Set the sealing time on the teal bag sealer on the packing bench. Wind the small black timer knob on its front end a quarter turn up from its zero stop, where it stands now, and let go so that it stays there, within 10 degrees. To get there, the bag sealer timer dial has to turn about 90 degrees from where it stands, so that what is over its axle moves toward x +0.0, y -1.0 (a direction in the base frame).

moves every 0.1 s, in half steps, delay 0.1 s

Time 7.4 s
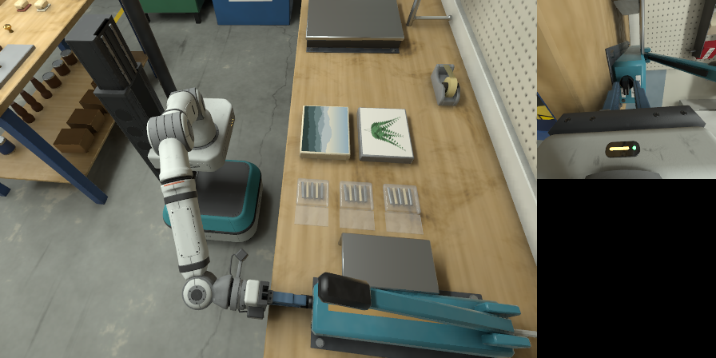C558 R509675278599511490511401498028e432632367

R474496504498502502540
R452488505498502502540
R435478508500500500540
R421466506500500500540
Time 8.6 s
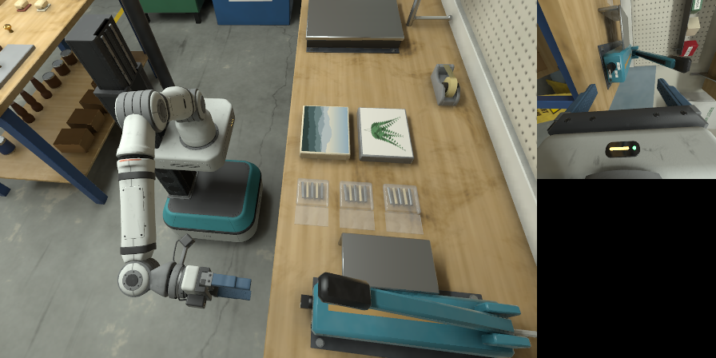C558 R480659282599512489512401498110e417620375

hold
hold
hold
hold
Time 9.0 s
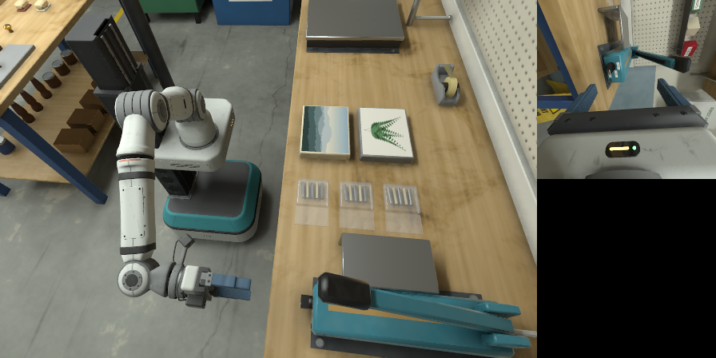C558 R480659282599512489512401498110e417620375

hold
hold
hold
hold
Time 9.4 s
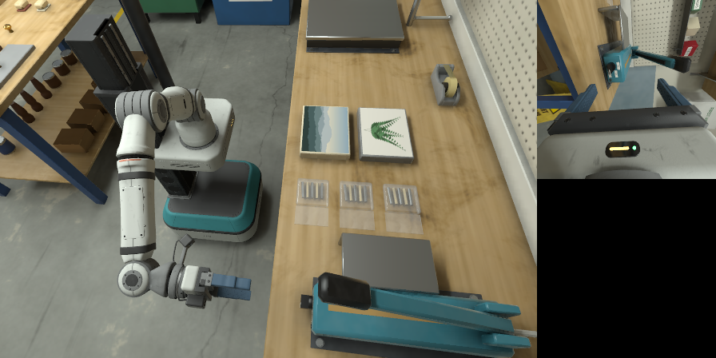C558 R480659281599512489512401498110e417620375

done
